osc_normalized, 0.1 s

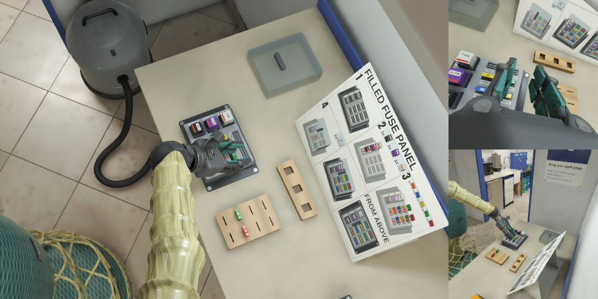R 743 -18 111, 74 -6 -67, -8 -100 0, 36. Camera 495 -358 1297, 18 29 -94, 88 -47 2

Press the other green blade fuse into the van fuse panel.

[-0.058, -0.136, 0.002, 0.000, 0.000, 0.000, 0.36]
